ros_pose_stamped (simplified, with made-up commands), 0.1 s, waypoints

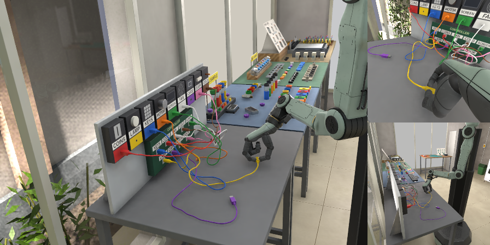R 215 -325 874, 18 34 -92, 89 -46 0, 0, tips 22 41 128, 25 67 131, 8 54 76, -13 52 67. Base. Camera 825 767 1550, -26 -89 -36, -95 31 -8
pose: {position: {x: 0.2147, y: -0.3253, z: 0.8740}, orientation: {x: -0.839, y: -0.507, z: -0.168, w: 0.100}}
gripper: {position: 0.0003}
thumb: {thumb_x: 0.0223, thumb_y: 0.0415, thumb_z: 0.1280}
index: {index_x: 0.0254, index_y: 0.0673, index_z: 0.1307}
middle: {middle_x: 0.0079, middle_y: 0.0543, middle_z: 0.0756}
ring: {ring_x: -0.0134, ring_y: 0.0522, ring_z: 0.0674}
base: {forward: 0.0000, left: 0.0000, turn_left: 0.000}

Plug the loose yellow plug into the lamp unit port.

pose: {position: {x: 0.2302, y: -0.3304, z: 0.8761}, orientation: {x: -0.762, y: -0.623, z: -0.139, w: 0.112}}
gripper: {position: 0.0000}
thumb: {thumb_x: 0.0243, thumb_y: 0.0505, thumb_z: 0.1245}
index: {index_x: 0.0267, index_y: 0.0577, index_z: 0.1254}
middle: {middle_x: 0.0079, middle_y: 0.0539, middle_z: 0.0758}
ring: {ring_x: -0.0134, ring_y: 0.0513, ring_z: 0.0677}
base: {forward: -0.0002, left: 0.0000, turn_left: -0.001}
